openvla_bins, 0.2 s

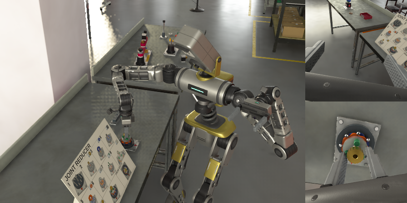R -142 170 1800, -2 87 50, -15 -50 85, 35. L 360 85 1338, -69 58 -43, -67 -29 68, 110. Base. Camera 1951, 2 -86 -50

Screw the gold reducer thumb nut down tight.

129 112 122 128 128 128 105 128 128 128 128 128 128 255 128 128 128
